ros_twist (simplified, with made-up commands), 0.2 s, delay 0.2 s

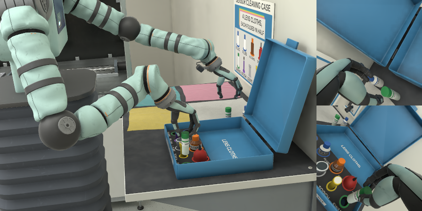R 395 -169 131, 0 0 -100, 100 7 0, 16, tips 13 25 105, 18 53 105, 3 54 106. L 621 147 117, 0 0 -100, -94 33 0, 40, tips 12 -13 104, 18 -65 105, 4 -66 105. Base. Camera 225 -1177 591, 9 94 -34, 99 -12 -7

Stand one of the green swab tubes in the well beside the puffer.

right_twist: {linear: {x: 0.002, y: -0.002, z: -0.021}, angular: {x: 0.00, y: 0.00, z: 0.00}}
right_gripper: {position: 0.001}
right_thumb: {thumb_x: 0.000, thumb_y: -0.001, thumb_z: -0.004}
right_index: {index_x: 0.000, index_y: 0.000, index_z: 0.000}
right_middle: {middle_x: 0.000, middle_y: 0.000, middle_z: 0.000}
left_twist: {linear: {x: 0.000, y: 0.000, z: 0.000}, angular: {x: 0.00, y: 0.00, z: 0.00}}
left_gripper: {position: 0.040}
left_thumb: {thumb_x: 0.000, thumb_y: 0.000, thumb_z: 0.000}
left_index: {index_x: 0.000, index_y: 0.000, index_z: 0.000}
left_middle: {middle_x: 0.000, middle_y: 0.000, middle_z: 0.000}
cmd_vel: {linear: {x: 0.000, y: 0.000}, angular: {z: 0.00}}
